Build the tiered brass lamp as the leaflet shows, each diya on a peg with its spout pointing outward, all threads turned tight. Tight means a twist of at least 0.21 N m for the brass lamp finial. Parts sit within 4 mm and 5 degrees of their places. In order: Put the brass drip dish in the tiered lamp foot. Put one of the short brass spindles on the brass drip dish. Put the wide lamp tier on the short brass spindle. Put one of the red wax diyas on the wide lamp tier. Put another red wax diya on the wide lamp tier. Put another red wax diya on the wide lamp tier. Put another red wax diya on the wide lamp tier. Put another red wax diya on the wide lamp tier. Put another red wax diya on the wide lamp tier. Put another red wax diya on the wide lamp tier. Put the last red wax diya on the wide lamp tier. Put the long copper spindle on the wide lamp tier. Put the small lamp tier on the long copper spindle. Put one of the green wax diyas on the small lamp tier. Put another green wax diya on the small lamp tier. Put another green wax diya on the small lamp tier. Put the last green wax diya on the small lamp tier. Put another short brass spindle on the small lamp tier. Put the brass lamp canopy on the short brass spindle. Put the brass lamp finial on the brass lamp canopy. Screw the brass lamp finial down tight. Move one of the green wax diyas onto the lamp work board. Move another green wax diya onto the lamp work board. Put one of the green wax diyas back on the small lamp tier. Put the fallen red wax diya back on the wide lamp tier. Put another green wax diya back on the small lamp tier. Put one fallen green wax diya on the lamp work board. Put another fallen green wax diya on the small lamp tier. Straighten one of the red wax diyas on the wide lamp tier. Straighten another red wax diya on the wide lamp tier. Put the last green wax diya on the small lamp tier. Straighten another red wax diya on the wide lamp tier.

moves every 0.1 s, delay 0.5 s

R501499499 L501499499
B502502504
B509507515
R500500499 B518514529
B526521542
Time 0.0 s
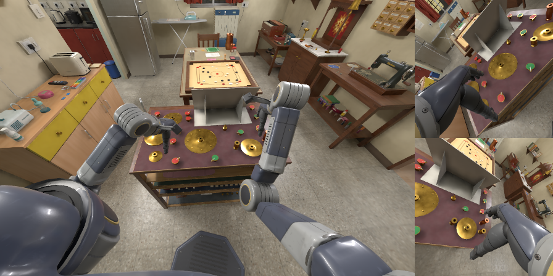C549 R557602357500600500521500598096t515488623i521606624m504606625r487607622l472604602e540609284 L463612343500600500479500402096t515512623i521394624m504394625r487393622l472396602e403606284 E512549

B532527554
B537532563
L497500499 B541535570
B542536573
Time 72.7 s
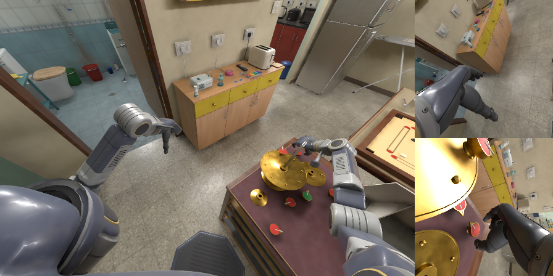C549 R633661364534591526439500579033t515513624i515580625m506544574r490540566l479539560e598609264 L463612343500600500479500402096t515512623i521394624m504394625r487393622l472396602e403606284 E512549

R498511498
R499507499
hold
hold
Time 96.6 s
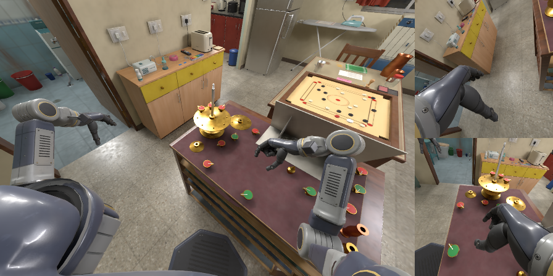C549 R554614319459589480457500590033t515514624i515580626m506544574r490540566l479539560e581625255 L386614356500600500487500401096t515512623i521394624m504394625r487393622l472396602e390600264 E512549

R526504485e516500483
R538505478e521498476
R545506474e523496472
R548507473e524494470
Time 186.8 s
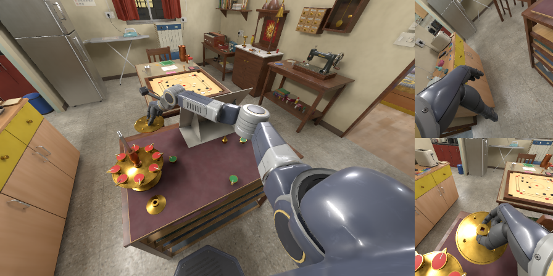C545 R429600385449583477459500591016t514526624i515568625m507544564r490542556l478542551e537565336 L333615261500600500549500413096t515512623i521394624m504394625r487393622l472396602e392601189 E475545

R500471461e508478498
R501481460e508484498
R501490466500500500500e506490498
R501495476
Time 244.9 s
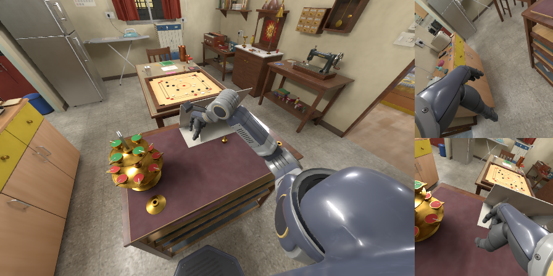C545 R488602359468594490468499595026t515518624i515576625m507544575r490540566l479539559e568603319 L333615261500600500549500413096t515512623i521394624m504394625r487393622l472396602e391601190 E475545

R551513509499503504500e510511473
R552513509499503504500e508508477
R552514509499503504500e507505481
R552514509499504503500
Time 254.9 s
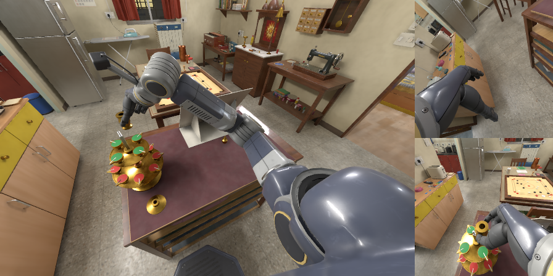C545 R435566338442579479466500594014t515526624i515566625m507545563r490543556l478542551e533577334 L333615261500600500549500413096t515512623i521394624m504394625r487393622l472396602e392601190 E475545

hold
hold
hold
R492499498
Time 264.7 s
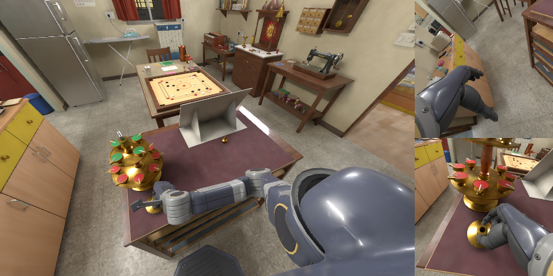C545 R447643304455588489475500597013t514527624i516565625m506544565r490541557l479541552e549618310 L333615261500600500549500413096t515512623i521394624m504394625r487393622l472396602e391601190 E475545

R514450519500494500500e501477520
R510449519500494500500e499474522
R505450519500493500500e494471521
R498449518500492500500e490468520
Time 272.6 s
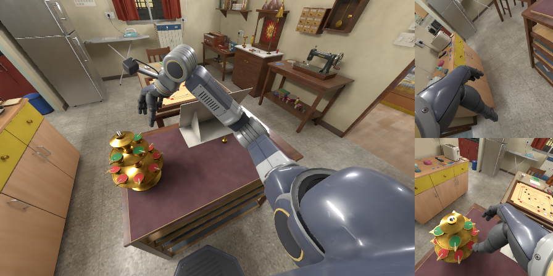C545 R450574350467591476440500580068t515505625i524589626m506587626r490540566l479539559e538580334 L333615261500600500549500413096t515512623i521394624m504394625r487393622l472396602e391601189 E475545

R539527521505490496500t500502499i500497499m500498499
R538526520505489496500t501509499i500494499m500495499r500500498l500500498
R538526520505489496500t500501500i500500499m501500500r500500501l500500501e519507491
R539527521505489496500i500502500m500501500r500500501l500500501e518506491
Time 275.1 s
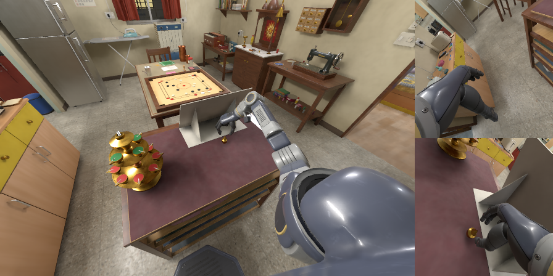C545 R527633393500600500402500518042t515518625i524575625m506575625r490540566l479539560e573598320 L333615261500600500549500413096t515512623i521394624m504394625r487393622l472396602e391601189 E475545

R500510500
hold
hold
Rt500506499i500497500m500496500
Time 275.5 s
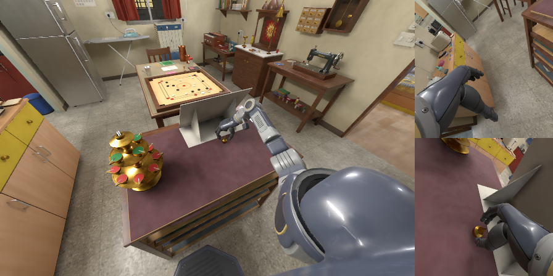C545 R527643392500600500402500518042t515518625i524575625m506575625r490540566l479539560e572602318 L333615261500600500549500413096t515512623i521394624m504394625r487393622l472396602e391601189 E475545

R501500499i500496500m500495500
Rt500506500i500496500m500495500
Ri500496500m500495500
Rt500503500i500496500m500495500
Rt500504500i500496500m500495500
Rt500502500i500496500m499500500
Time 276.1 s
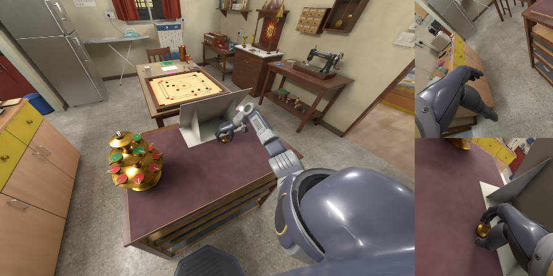C545 R526647392500600500402500518038t515520624i524574625m506574625r490540566l479539560e571603317 L333615261500600500549500413096t515512623i521394624m504394625r487393622l472396602e391601189 E475545

Rt500499500i500496500m500501500
Ri500496501
Ri500496500
Rt500506499i500499499m500497499
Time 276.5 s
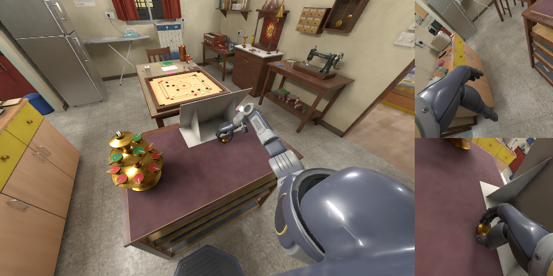C545 R526647392500600500402500518030t515524625i524570625m506568625r490540566l479539560e571603317 L333615261500600500549500413096t515512623i521394624m504394625r487393622l472396602e391601189 E475545

Rt501511498i499498499m500495499r500500497l501500497
Rt501509498i499500499m500497499
Ri499497499m500497499r500500497
Rt500508499i500496499m500496499r500500497l500500497
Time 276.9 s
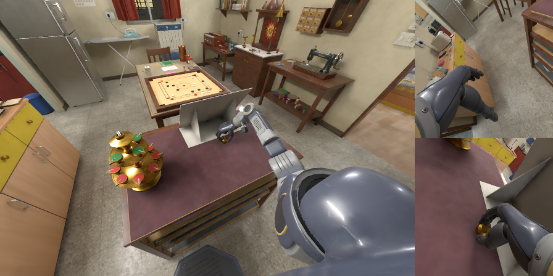C545 R526647392500600500402500518028t515524625i524566625m506569626r490540566l479539560e571603317 L333615261500600500549500413096t515512623i521394624m504394625r487393622l472396602e391601189 E475545

Rt500509498i500495499m500494498r500500497
hold
Rt500510498i499495499r500500497l501501498
Rl501501498
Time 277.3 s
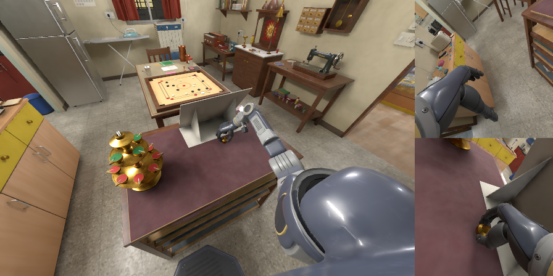C545 R526647392500600500402500518026t515526624i523566625m506568625r490540564l479539557e571603317 L333615261500600500549500413096t515512623i521394624m504394625r487393622l472396602e391601189 E475545

R500499499
Rr500501498l500501498
R500499499
hold
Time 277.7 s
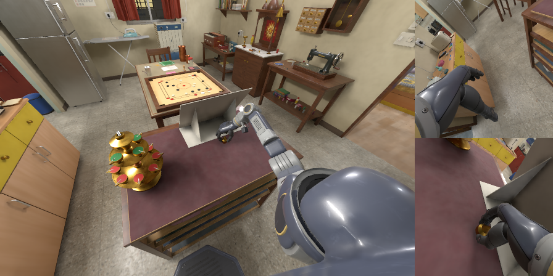C545 R526647392500600500402500518025t515526624i524565625m507567625r490540561l479539555e571603317 L333615261500600500549500413096t515512623i521394624m504394625r487393622l472396602e391601189 E475545

Rr499501499l499501499
hold
R500495499
R500489499r500501499
R497478497
R492467494e505491504
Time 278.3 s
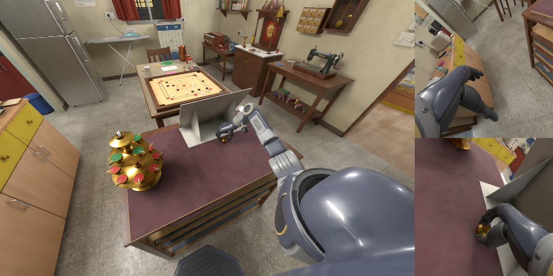C545 R526647392500600500402500518025t515526624i524565625m507567625r490541557l479541551e571603317 L333615261500600500549500413096t515512623i521394624m504394625r487393622l472396602e391601189 E475545

R484461489e505491504
R474460483t501513497m499493498r500501500
R466463479t501514496i499494498
R462467478t501515496
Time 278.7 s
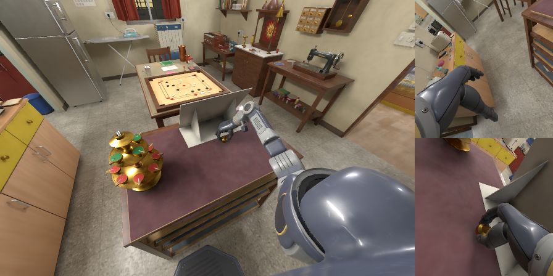C545 R526644392500600500402500518025t515526624i524565625m507567625r490542556l478542551e571603317 L333615261500600500549500413096t515512623i521394624m504394625r487393622l472396602e391601189 E475545

R460470477m500492497
R460470476
R460470476e488491511
R460471476e487488512
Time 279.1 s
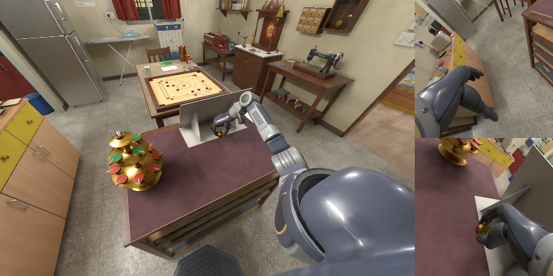C545 R515626386500600500402500518025t515526624i524565625m506567625r490543556l478542551e572600319 L333615261500600500549500413096t515512623i521394624m504394625r487393622l472396602e391601189 E475545

R460471476e483487513
R461471476e480486514
R461470476e478485514
R460470476e475482514
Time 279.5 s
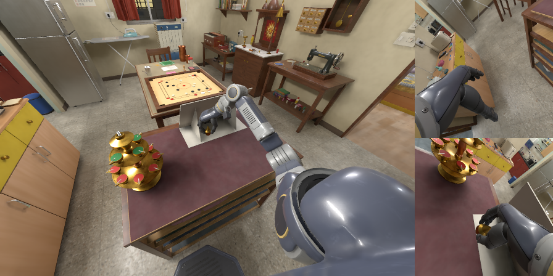C545 R497613376500600500402500519024t515527624i523565625m506567625r490543556l478542551e567598322 L333615261500600500549500413096t515512623i521394624m504394625r487393622l472396602e391601189 E475545

R460470476e473480513
R461471476e472480511
R461471476e469478510
R461471476e467477508
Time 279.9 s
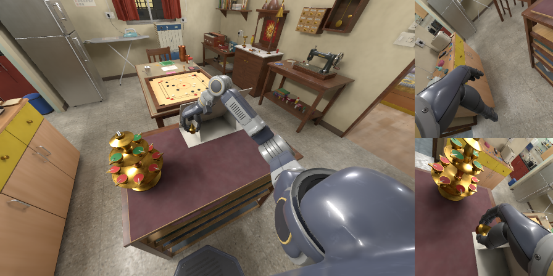C545 R482602367500600500402500518024t515527624i523565625m506567625r490543556l478542551e562594327 L333615261500600500549500413096t515512623i521394624m504394625r487393622l472396602e391601189 E475545

R461470476e465474506
R461470477
R463471477
R464472478
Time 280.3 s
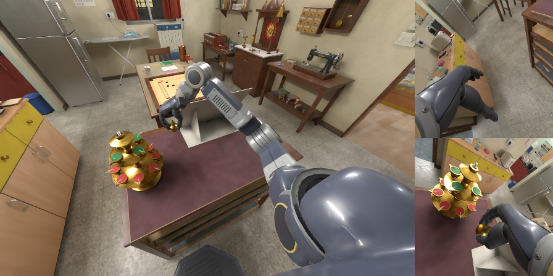C545 R464590357500600500402500518024t515527624i523565625m506567625r490543556l478542551e550585332 L333615261500600500549500413096t515512623i521394624m504394625r487393622l472396602e391601189 E475545

R470476481
R478482485
R488489491
R496495496
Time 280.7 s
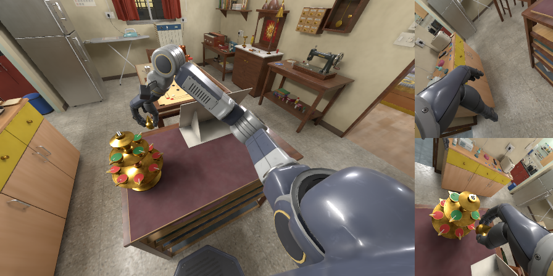C545 R446578347500600500402500518024t515527624i523565625m506567625r490543556l478542551e535574335 L333615261500600500549500413096t515512623i521394624m504394625r487393622l472396602e391601189 E475545

hold
hold
hold
Rt500514497i500495499
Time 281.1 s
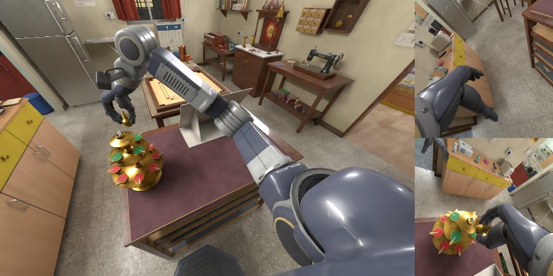C545 R434569340500600500402500518024t515527624i523565625m506567625r490543556l478542551e522565334 L333615261500600500549500413096t515512623i521394624m504394625r487393622l472396602e392601190 E475545

hold
R503499499
hold
hold
hold
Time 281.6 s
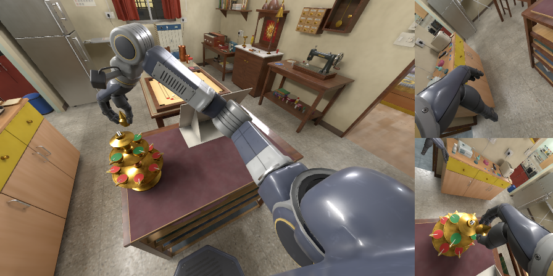C545 R433568339500600500402500518024t515527624i524565625m506567625r490543556l478542551e520564333 L333615261500600500549500413096t515512623i521394624m504394625r487393622l472396602e392601189 E475545

R493499495
R485500490e489495496
R483502489
R487504491
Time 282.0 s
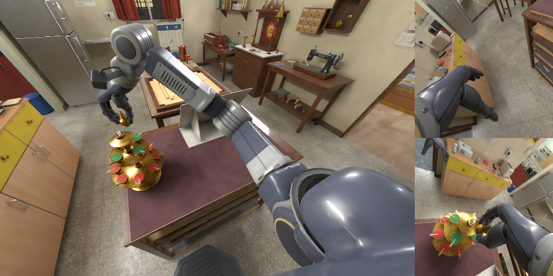C545 R433568339500600500402500518024t515527625i524565625m506567625r490543556l478542551e521564333 L333615261500600500549500413096t515512623i521394624m504394625r487393622l472396602e392601189 E475545

R494503495
hold
R502499500
hold
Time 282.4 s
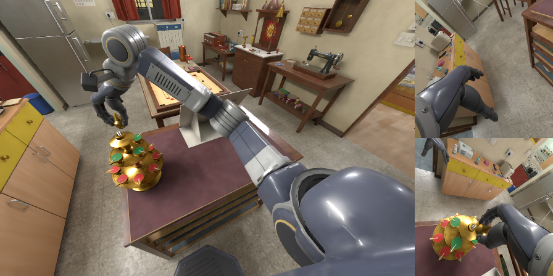C545 R429569337500600500402500518024t515527625i524565625m506567625r490543556l478542551e518563332 L333615261500600500549500413096t515512623i521394624m504394625r487393622l472396602e392601189 E475545

hold
R501501499
R501503499
R502505499
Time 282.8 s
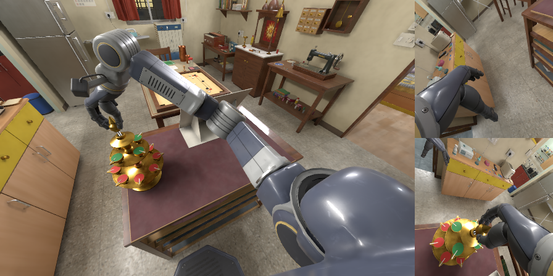C545 R426570335500600500402500518024t515527625i524565625m506567625r490543556l478542551e515563331 L333615261500600500549500413096t515512623i521394624m504394625r487393622l472396602e392601189 E475545

R502506499
R502507500
R502506500
R502503499
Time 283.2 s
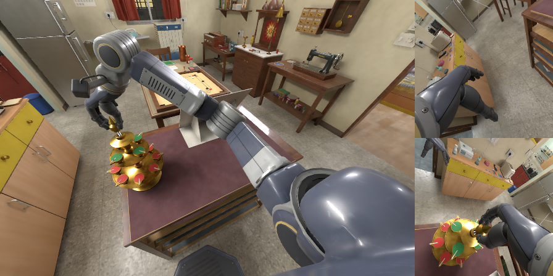C545 R426571335500600500402500518024t515527625i524565625m506567625r490543556l478542551e515564331 L333615261500600500549500413096t515512623i521394624m504394625r487393622l472396602e392601190 E475545

hold
hold
R502500499500509500500
R502500499500521500500
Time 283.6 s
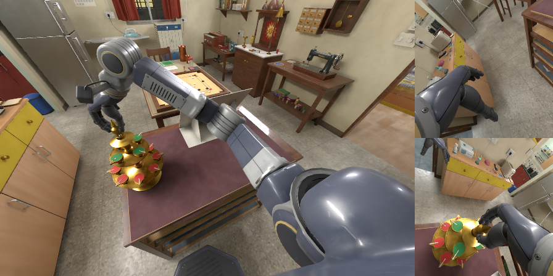C545 R426574335500600500402500519024t515527625i524565625m506567625r490543556l478542551e516566331 L333615261500600500549500413096t515512623i521394624m504394625r487393622l472396602e392601189 E475545

R501500499500533500500
R501500499500542500500e489486496
R502500499500546500500t502514496m500490496
R502500499500546500500
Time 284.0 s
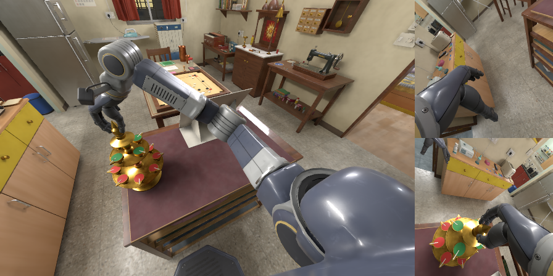C545 R426575335500600500402500520024t515527625i524565625m506567625r490543556l478542551e516567332 L333615261500600500549500413096t515512623i521394624m504394625r487393622l472396602e392601190 E475545

R502500499500538501500
R502500499500525501500t502510497i499496499m499492497
R502500498500503500500t500503499i500499499m500497499
R502500498499482499500t500499500i500501500m500501500e510502506
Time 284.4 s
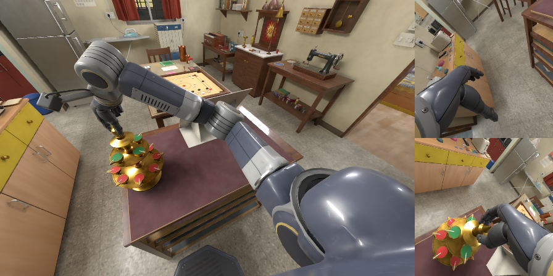C545 R425575335500600500425500567024t514527624i524565625m506568625r490543556l478542551e514563331 L333615261500600500549500413096t515512623i521394624m504394625r487393622l472396602e392601190 E475545

R503500499499464499500t500498500i500502500m500502500
R503499499500452500500t499497500i500503500m500503500
R502499500500447501500t499496500i500504500m500504500
R502498500500447501500t500495500i499505500m500504500r500499502l501498504
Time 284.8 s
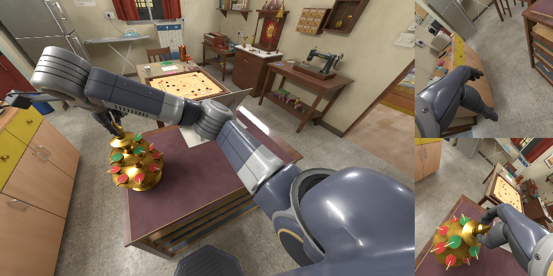C545 R426575335499600501463499593024t514528624i524565625m506568625r490543556l478542551e505559326 L333615261500600500549500413096t515512623i521394624m504394625r487393622l472396602e392601190 E475545

R501499500500447500500t501497500i499503500m500502500r500498506l500499503e505505502
R501499501500447500500m500499500r500499504l501498506
R501498501500447501500r500499503
R502498500500449501500t500504500i500496500m500496500r500499506l501499505
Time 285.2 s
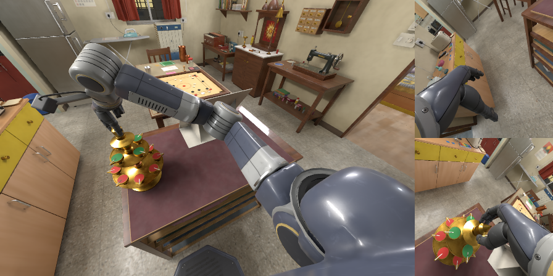C545 R426575335501600500419500559030t514525624i525569625m507571625r490543556l478542551e513563330 L333616261500600500549500413096t515512623i521394624m504394625r487393622l472396602e392601190 E475545

R502499499500458501500t500507500i500490500m500489500r500499505
R502499499500470501500t500502500i500499500m500499500
R502499499501484500500t501506499i500498499m500498499r500500499l500500499
R502499500501497500500t500511497i499498499m499498498r500500497l501500497
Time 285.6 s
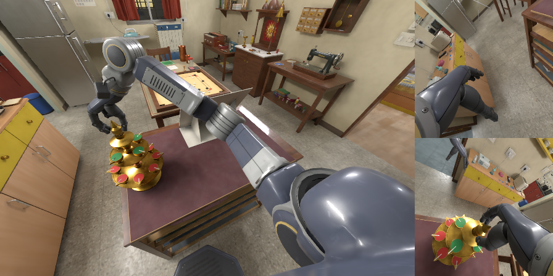C545 R426574335501600500403501474036t515521624i524572625m507573625r490541561l478539556e513564330 L333615261500600500549500413096t515512623i521394624m504394625r487393622l472396602e391601189 E475545

R502500500500511500500t501514497i499495499m499495498
R501500499500523500500t500514497i499495499m500495499r500500497l501501497
R501499499500536500500i499495499m500494499r500500497e524516513
R501499499500547500500t501513497i499494499l500500498
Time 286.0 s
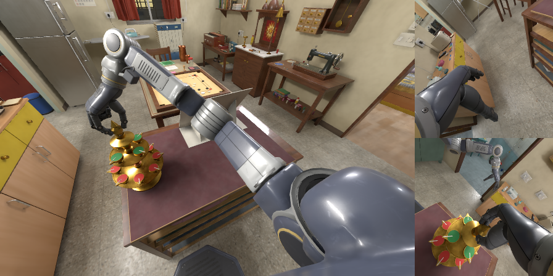C545 R426574335500600499425499434029t516524624i524567625m507568626r490540566l479539559e505559326 L333615261500600500549500413096t515512623i521394624m504394625r487393622l472396602e392601190 E475545

R501500499500552501500m500494498r500500497l500500498
R501500499500553501500l500500498
R501500499500553500500r500501497l500501498e501492501
R501500498499553500500
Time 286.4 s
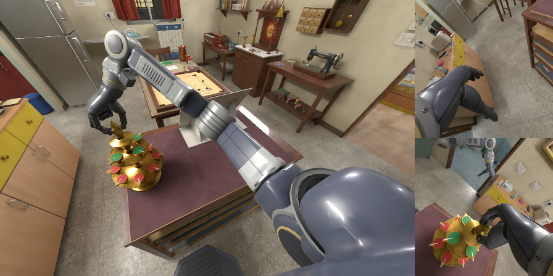C545 R426574335501600500408500460025t515527624i523567625m506568625r490540562l479540556e510563329 L333615261500600500549500413096t515512623i521394624m504394625r487393622l472396602e392601189 E475545

R501500498499553500500
R501500499499551500500t503513497m499493498r499501499l500501498e475480488
R502499499500542500500
R502499498500529500500t502510498i500496499m500495499r500501499l500500499
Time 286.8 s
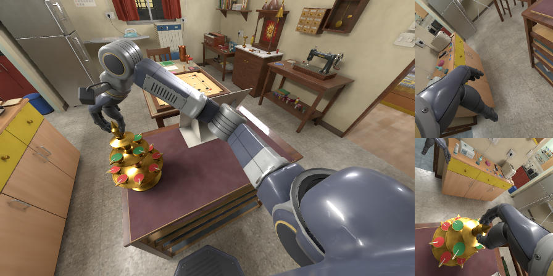C545 R426574335500600501407500536025t515527624i523566625m507568625r490540559l479540553e516564332 L333615261500600500549500413096t515512623i521394624m504394625r487393622l472396602e391601190 E475545

R502499498500505500500t500503499i500498499m500498499r501500500l500500501
R502500499500483500500t499499500i500500499m501500500
R503500499499464500500t499497500i500502500m500502500r500499501l500500501
R503500499499452499500t499497500i500503500m500503500
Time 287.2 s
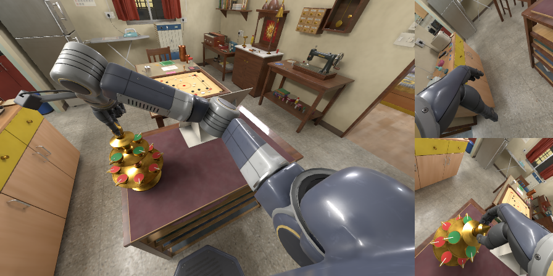C545 R426574335500600500449500586025t515527624i523566625m506568625r490541557l478541552e510559329 L333615261500600500549500413096t515512623i521394624m504394625r487393622l472396602e392601190 E475545

R502499499500448500500t499496500m500503500e523515510
R501499500500447501500t500497500i499502500
R501499501500447501500r500500501l501500501
R502500500500448500500i500501500r500500503l501499504
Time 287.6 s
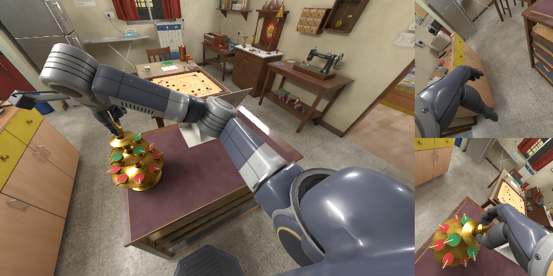C545 R426574335500600500447500585027t515526624i524568625m506569625r491542557l478541552e508558328 L333615261500600500549500413096t515512623i521394624m504394625r487393622l472396602e392601190 E475545

R501499500500448500500t501499500i501501500r500499503l500500503
R501499500500449501500t501504500i501497500m500496500r500499507l500498506
R501499499500458501500i500496500m500495500
R502499499501469501500i500496500m500495500
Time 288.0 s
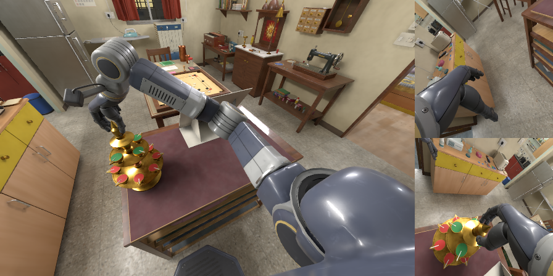C545 R426574335500600500403500523034t514523624i523571625m506572625r490541558l478541552e517564332 L333615261500600500549500413096t515512623i521394624m504394625r487393622l472396602e391601190 E475545

R502499500501484501500t500499500i500496500m500495500
R502500500501497500500t499499500i500496500m500495500
R502500500501511500500i500496500e510504507
R502500500500523500500t500504499i499500500m500499499
